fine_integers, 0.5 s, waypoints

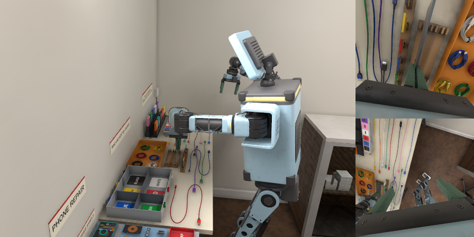R 346 -432 341, 9 15 -98, -63 -76 -17, 110. L 495 26 74, 1 0 -100, 94 35 1, 3. Base. Camera -210 1465 872, 42 -84 -35, -89 -45 3
34594,-43178,34067,-27933,10088,-527,11000,49468,2642,7386,17943,25712,30,275,0,0,0

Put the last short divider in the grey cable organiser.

34569,-43177,34051,-27935,10093,-526,11000,49157,8253,11611,20976,23430,-11,0,-71,-40,1
